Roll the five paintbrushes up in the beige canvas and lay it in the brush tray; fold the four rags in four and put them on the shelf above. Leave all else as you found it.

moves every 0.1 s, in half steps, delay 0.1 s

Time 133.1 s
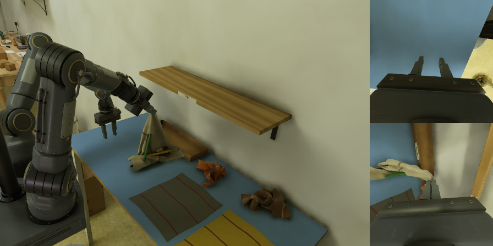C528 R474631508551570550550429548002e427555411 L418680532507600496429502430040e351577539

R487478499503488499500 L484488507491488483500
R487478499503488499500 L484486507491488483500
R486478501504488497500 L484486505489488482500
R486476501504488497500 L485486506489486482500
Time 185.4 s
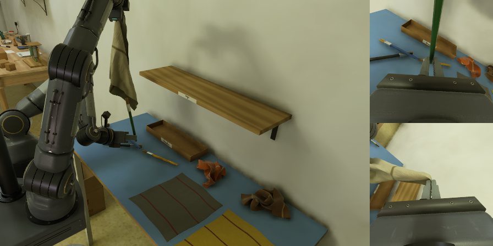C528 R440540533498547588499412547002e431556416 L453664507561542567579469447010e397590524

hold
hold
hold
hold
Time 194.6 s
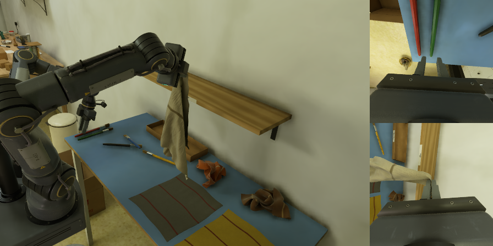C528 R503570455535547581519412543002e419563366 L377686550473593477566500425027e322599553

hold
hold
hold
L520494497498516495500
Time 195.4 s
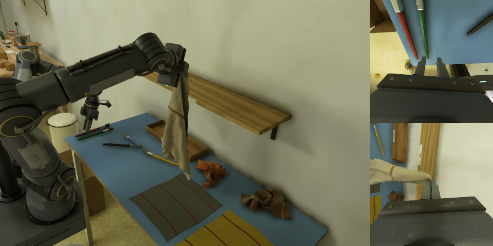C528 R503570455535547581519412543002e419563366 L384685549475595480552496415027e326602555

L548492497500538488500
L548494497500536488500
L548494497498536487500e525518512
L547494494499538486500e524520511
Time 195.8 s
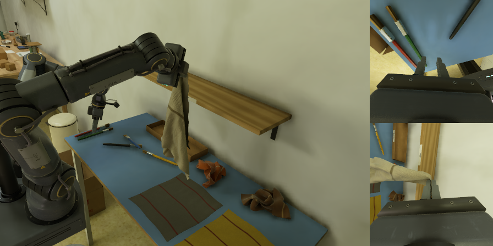C528 R503570455535547581519412543002e419563366 L395683549479597486526492404027e332604557

L546496496501536487500e525518509
L546498496500536488500
L548498497500538488500
L552500497499538486500
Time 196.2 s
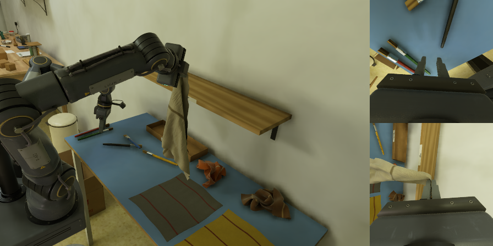C528 R503570455535547581519412543002e419563366 L405683548484598490498490401027e338608559

L555500496499536486500
L558502496498538487500e537526507
L560504495500538488500e542528507
L562506496501536487500e543528506
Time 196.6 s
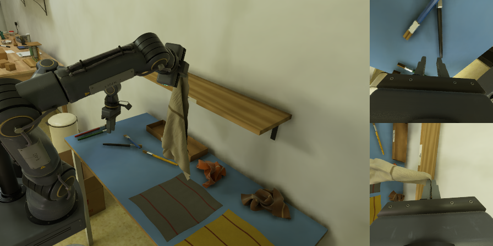C528 R503570455535547581519412543002e419563366 L417683548491599492470490405027e345612561

L562506496501536487500e539526504
L560508495499538486500
L555508496499538486500
L548510497501536487500
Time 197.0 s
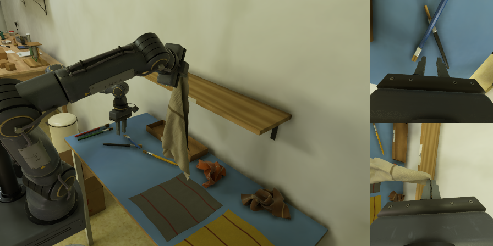C528 R503570455535547581519412543002e419563366 L428684547497600493447493415027e354617562

L539510496501536487500
L526512499498536487500
L517512498498534487500e500526504
L507516499499522493500e500526504
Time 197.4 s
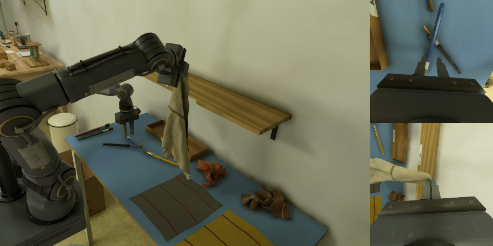C528 R503570455535547581519412543002e419563366 L438687546505600492426498433027e358621562

L501520498
L498526499
L498528499
L497522501
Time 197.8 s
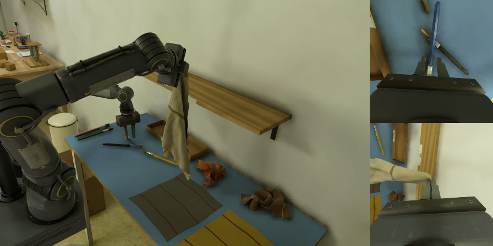C528 R503570455535547581519412543002e419562365 L440692546508599491417501444027e358626562

L498516499
L498508499
hold
hold
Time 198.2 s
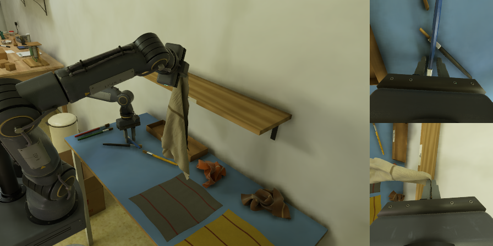C528 R503570455535547581519412543002e419563365 L440696546508599491418501443027e358627563

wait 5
L498498499501500498473
hold
L498498499500500500500
hold
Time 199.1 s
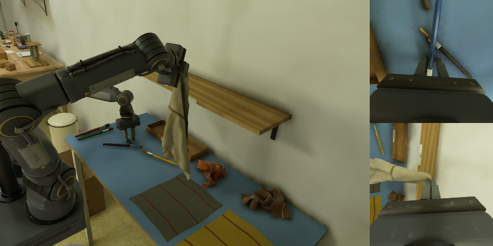C528 R503570455535547581519412543002e419562365 L440695547508599491418502443019e358627563

hold
hold
hold
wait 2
L497482498
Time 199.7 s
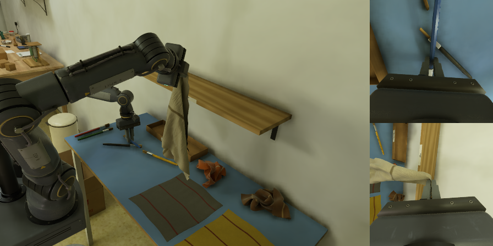C528 R503570455535547581519412543002e419562365 L440695546508599491418502443011e358627563

L494466494
L494462494
L497470498e498492499
L492478509502498501500
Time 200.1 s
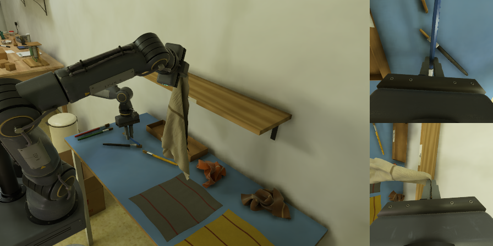C528 R503570455535547581519412543002e419562365 L439690546508599491418502443011e357624562

L485486523503496504500
L473488540503496504500
L466490557503496504500
L460492567503494502500e466496504
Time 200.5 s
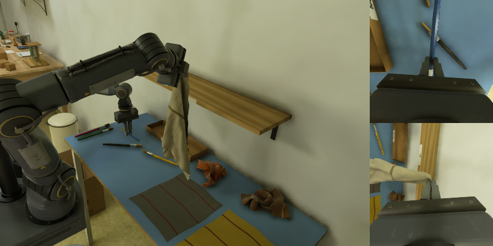C528 R503570455535547581519412543002e419563366 L436687551507600493419501442011e355622562

L461494570505494503500e469500503
L466494568504494505500e478500502
L474496566504496505500
L489500560503496502500
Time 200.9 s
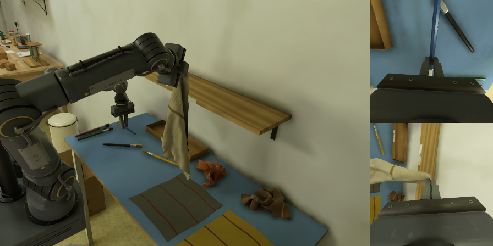C528 R503570455535547581519412543002e419563366 L429685565504600495421500438011e348621563

L499502559503496502500
L509504565503496502500
L518508570503496502500
L522510567503496502500e549522498
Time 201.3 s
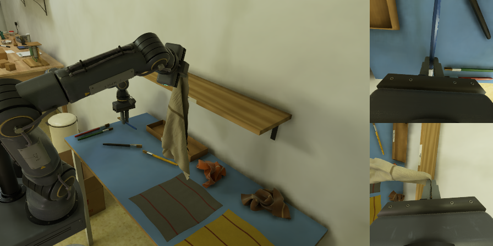C528 R503570455535547581519412543002e419563366 L428686579502600497423500436011e351622563

L523512561503498502500e550528496
L517512547503498502500
L514514533503496502500
L507514516
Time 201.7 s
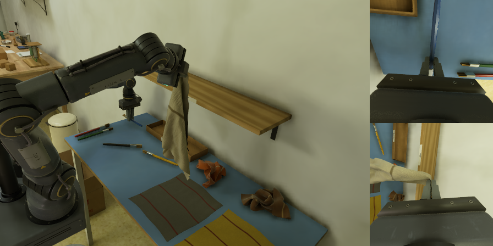C528 R503570455535547581519412543002e419563365 L433689592501600499424500435011e360627562

L501514503
L498518499
L498520499
L498522499
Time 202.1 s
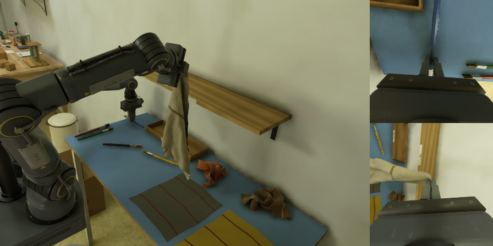C528 R503570455535547581519412543002e419563365 L434692594500600500425500434011e362629562

L499522497
L499514497
L498504499
hold
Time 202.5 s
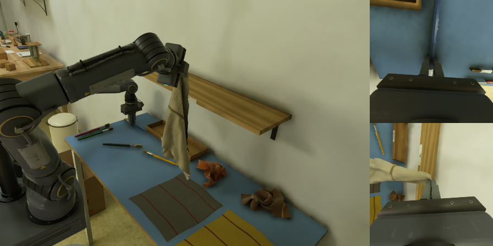C528 R503570455535547581519412543002e419563365 L434697594500600500425500434011e363631562

hold
L498498499500500500510
L498498499500500500507
hold
hold
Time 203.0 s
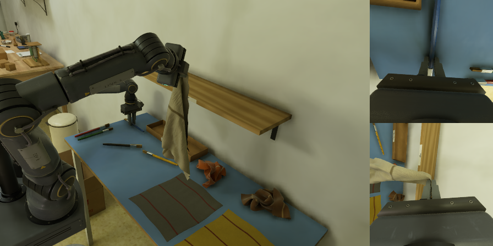C528 R503570455535547581519412543002e419563365 L434697594500600500425500434014e363631562

hold
hold
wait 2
L499480497
L499462497
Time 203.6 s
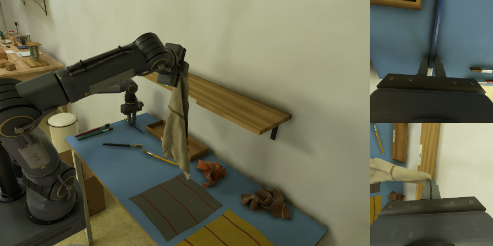C528 R503570455535547581519412543002e419563365 L434697594500600500425500434018e363631562

L500458500
L499464497500498500503
L493472487500490500500
L489478475500480500505e476490502
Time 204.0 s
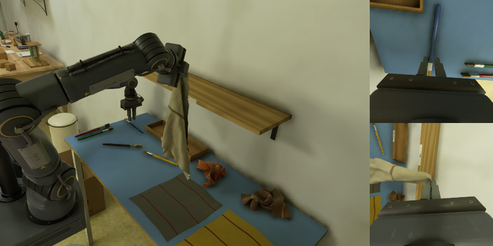C528 R503570455535547581519412543002e419563365 L434689594500600500426500433018e363626561

L480482459500474500500
L475482442500472500503
L471484429500472500500
L472486423500472500500e456476501
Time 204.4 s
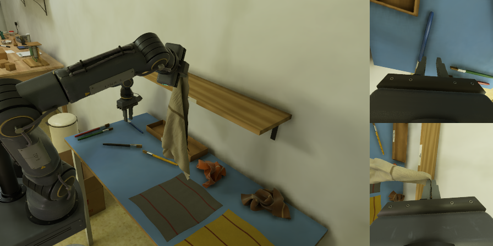C528 R503570455535547581519412543002e419563365 L430685584500600500440500420026e355622562

L476490425500472500500e466480499
L483494424500472500500e478484499
L495500424497474501500
L504504420497474501503
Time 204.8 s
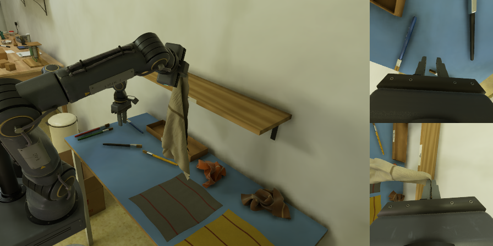C528 R503570455535547581519412543002e419563366 L426684568500600501458501409026e348617562

L516508410500472500500
L522510404500472500500e532496495
L525514406498472499500e541504496
L524518417497472501500e544506495
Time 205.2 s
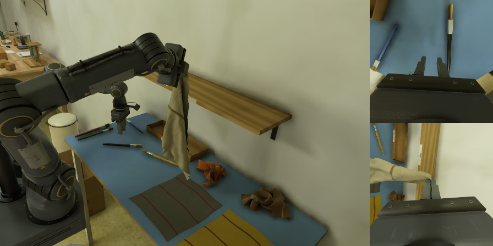C528 R503570455535547581519412543002e419563366 L429686549500600501477501403029e351615561

L520518436499472502500e540506495
L514518459500476500500
L506520481498486499500
L499524493498494499500
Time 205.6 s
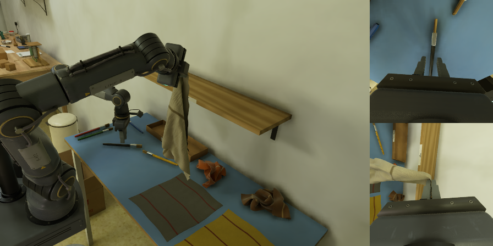C528 R503570455535547581519412543002e419563366 L433690538500600500495500400029e359616560

L498528499
L498526499
L498522499
L498516499
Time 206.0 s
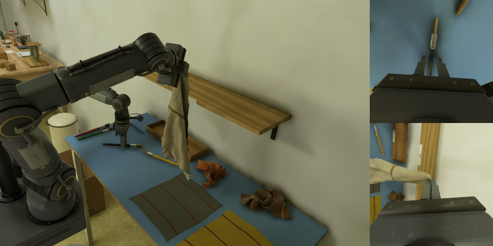C528 R503570455535547581519412543002e419563366 L433696537500600500497500400029e360619561

hold
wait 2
L498498499500500500471
hold
hold
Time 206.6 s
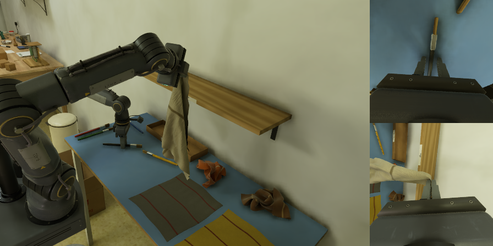C528 R503570455535547581519412543002e419563366 L433697537500600500496500400029e361620561

hold
hold
hold
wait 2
L497480498
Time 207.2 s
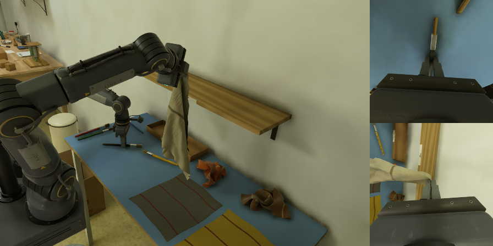C528 R503570455535547581519412543002e419563366 L433697537500600500496500400011e361620561

L493460496e492482498
L494456494e493478496
L494464499500502500500e495484497
L494474510500514500500e491492500
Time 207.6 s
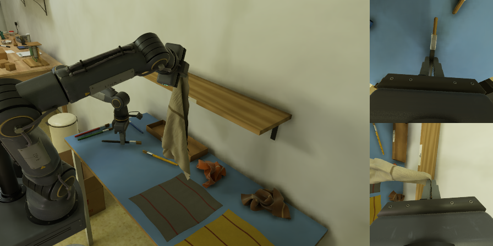C528 R503570455535547581519412543002e419563366 L432691537500600500497500400011e359616560

L489482524500526500500e482500504
L482488540500532500500
L477488558501534498500
L473490568501532498500
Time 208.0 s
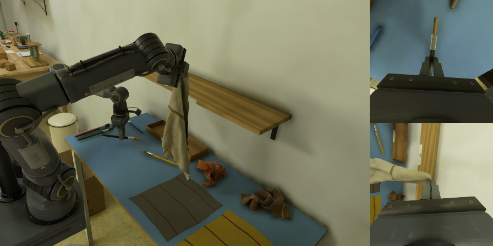C528 R503570455535547581519412543002e419563366 L431687541500600500481500402011e356615561

L475490573502532501500e465506505
L479494571502532501500e474512506
L486498566500532500500e484514505
L496500560500528500500e496510503
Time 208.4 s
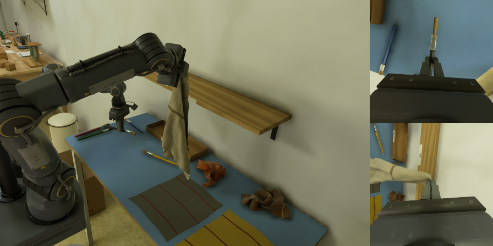C528 R503570455535547581519412543002e419563366 L426685555500600500460500408011e348616562

L502502561502524501500e505516503
L511504561503522499500
L517508564501522498500
L519512561500522500500
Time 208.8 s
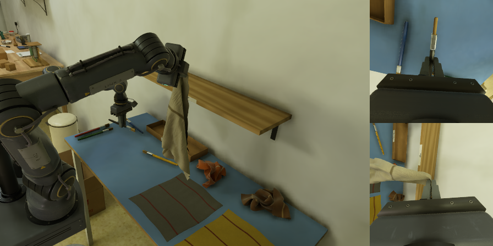C528 R503570455535547581519412543002e419563366 L426686570500600500441500419011e349620563

L518514554500522500500
L516514541503522499500
L510514526503520499500
L505514512501512498500
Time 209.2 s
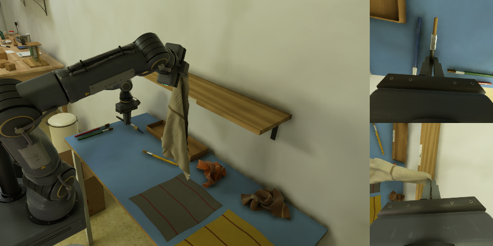C528 R503570455535547581519412543002e419563366 L430689581500600499430499428011e355623563

L501516503
L498518499e501518503
L498520499
L498522499
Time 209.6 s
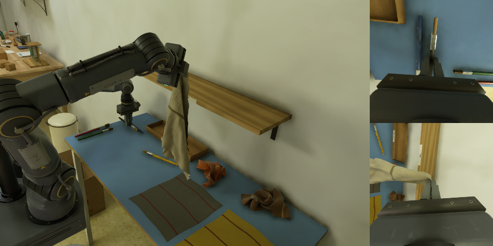C528 R503570455535547581519412543002e419563365 L431692583500600500425500434011e356626563

L498522499
L499514497
hold
hold
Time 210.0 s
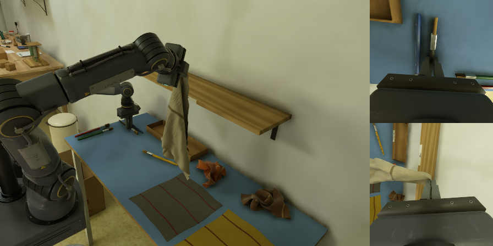C528 R503570455535547581519412543002e419563366 L431697583500600500425500434011e356629563

hold
L498498499500500500510
L498498499500500500508
hold
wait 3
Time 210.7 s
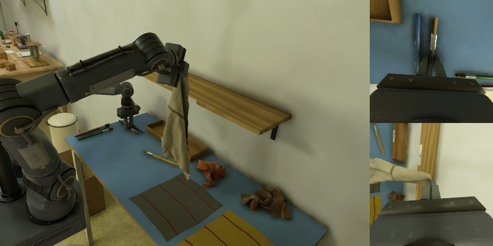C528 R503570455535547581519412543002e419563366 L431697583500600500425500434019e356628563

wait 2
L498484499
L498472499
L499466497
L499470497
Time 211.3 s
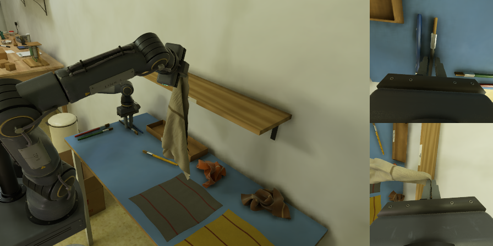C528 R503570455535547581519412543002e419563366 L431694583500600500425500434019e356627563

L499474497
L497478496500498500500
L497482489500496500500e497498501
L496484479500494500503
